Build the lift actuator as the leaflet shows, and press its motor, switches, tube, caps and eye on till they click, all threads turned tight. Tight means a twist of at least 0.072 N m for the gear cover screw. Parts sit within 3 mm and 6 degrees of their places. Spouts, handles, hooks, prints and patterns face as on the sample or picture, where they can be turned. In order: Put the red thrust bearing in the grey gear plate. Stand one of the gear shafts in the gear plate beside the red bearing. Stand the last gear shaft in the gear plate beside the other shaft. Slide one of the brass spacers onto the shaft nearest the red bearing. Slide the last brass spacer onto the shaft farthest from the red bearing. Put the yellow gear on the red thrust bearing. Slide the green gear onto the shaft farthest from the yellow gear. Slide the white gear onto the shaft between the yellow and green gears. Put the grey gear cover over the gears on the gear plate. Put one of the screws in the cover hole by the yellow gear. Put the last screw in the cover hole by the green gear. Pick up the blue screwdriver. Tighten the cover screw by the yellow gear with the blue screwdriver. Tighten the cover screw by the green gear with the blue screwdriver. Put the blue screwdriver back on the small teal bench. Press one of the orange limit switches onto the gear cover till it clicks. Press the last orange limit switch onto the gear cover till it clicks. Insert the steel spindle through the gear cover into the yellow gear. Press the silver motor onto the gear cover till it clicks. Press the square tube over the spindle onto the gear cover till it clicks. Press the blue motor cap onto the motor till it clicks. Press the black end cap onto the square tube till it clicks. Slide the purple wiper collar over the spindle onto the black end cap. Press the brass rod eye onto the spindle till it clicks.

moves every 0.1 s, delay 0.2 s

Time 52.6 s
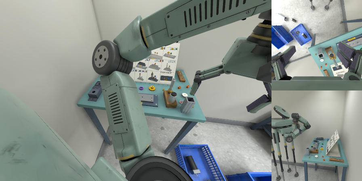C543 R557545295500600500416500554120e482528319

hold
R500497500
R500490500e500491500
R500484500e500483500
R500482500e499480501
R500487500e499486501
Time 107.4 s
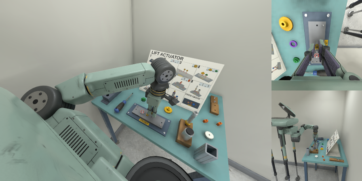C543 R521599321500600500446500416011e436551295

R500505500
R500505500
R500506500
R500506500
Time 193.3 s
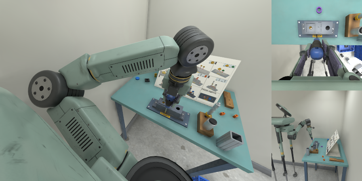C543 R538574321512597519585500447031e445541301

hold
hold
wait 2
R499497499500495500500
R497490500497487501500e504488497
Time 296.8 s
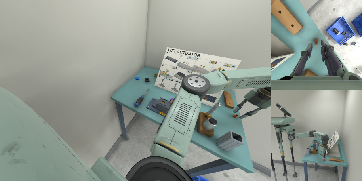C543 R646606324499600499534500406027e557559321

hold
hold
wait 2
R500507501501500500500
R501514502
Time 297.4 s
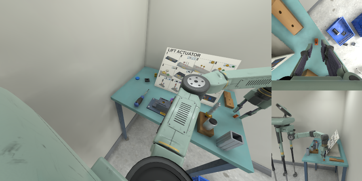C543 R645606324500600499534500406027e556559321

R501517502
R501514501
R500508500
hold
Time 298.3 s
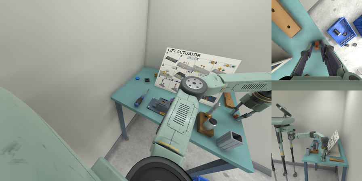C543 R646612324500600500534500406027e556562322

hold
hold
hold
hold
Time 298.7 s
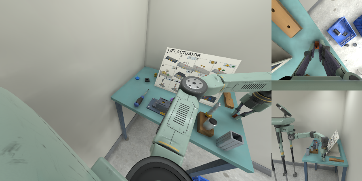C543 R646612324500600500534500406012e556562322

hold
hold
hold
R500488500
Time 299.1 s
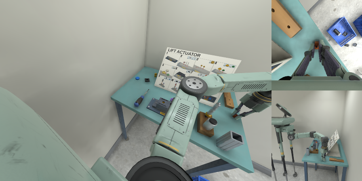C543 R646612324500600500534500406011e556562322

R500475500
R500460499
R500451500
R498446500
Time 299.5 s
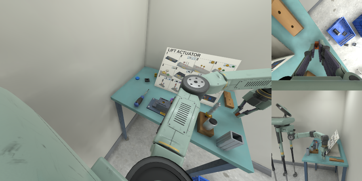C543 R646606324500600500534500406011e556560321

R494445500
R486449500
R477453502
R465462503500495500500
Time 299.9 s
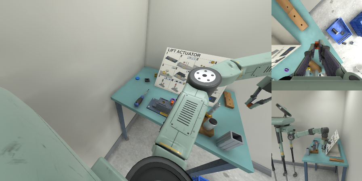C543 R644583324500600500534500406011e558549317

R455475503500489500500e460490519
R448489504499487500500
R445499504499487501500
R445506503499488501500
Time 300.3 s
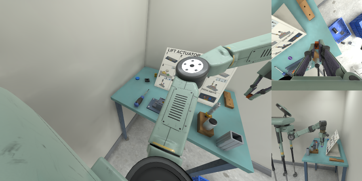C543 R629570325501600501543501410011e547541321

R445509503499489501500
R445511504499489501500
R446511504499489501500
R445511503499489501500
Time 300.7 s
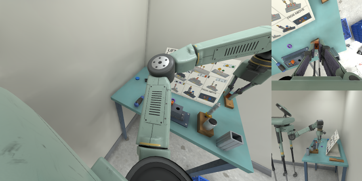C543 R606572327501600501557500418011e524542329

R444510503499490500500e442501498
R444510503499489500500e439495491
R446510503499489501500e443497488
R446511503499490501500
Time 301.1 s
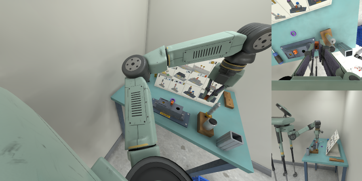C543 R583576328501600501569500427011e500544331

R445512504499489501500
R447512504499489500500
R451515503499490500500e451506478
R465524502500493500500e462501479
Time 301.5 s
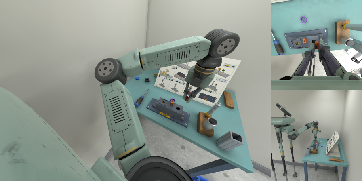C543 R561580330501600500579500439011e477545325

R481530501500497501500e478504488
R493529501
R498522501
R500512500
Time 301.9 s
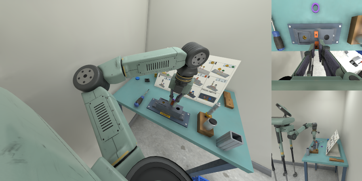C543 R548590331500600500584500446011e461547318

hold
hold
hold
hold
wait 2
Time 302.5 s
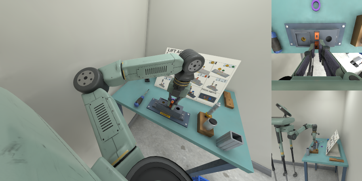C543 R548595331500600500584500446011e460550319

hold
R500501500500499500500
R500502500
R500503499500499500500
R500504499
R500503500
hold
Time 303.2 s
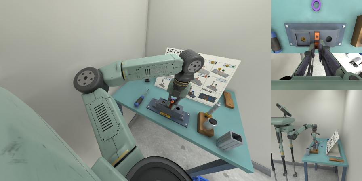C543 R548595331500600500584500446011e459550319

hold
hold
R500503500
R500505500
R500506500
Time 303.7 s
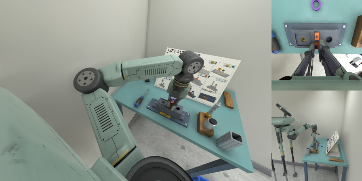C543 R548596331500600500585500447011e459550319

R500508500
R500509500
R500510500
hold
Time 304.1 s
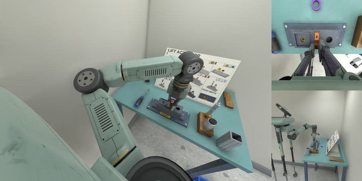C543 R548597331501600501585500447011e459551319

hold
R500512500
R500513500
R500514500
R500515500
hold
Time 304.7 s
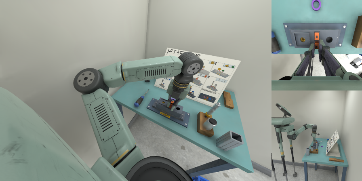C543 R548597331501600501585500447011e459551319

hold
R501506500
R501498500
R500496500
hold
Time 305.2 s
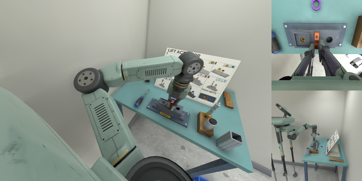C543 R548597331500600500585500447011e459550319

hold
R500499499500500500500
hold
hold
hold
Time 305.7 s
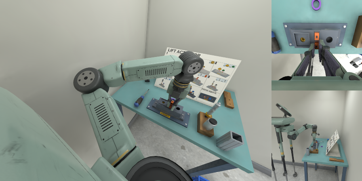C543 R548597330500600500585500447011e459550318

R500500500
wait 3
R500500500500500500510
R500500500500500500508
hold
hold
